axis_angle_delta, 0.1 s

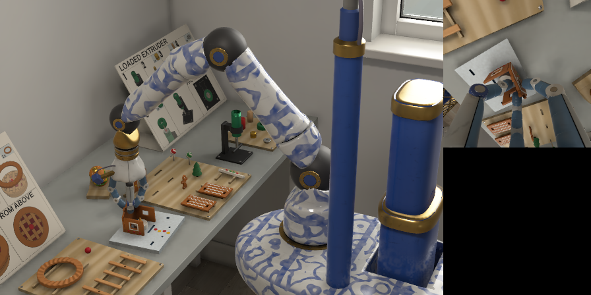R 529 85 65, 6 0 -100, 63 -77 4, 18, tips 0 -17 146, 16 9 146, -14 8 146. Base. Camera -475 1357 1085, 44 -76 -48, -88 -48 -4

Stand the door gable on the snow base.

position: 0.0 0.0 0.3; gripper: 1.8; thumb: 0.0 0.0 0.0; index: -0.1 0.0 0.0; middle: 0.0 0.0 0.0
base: 0.0 0.0 0.0
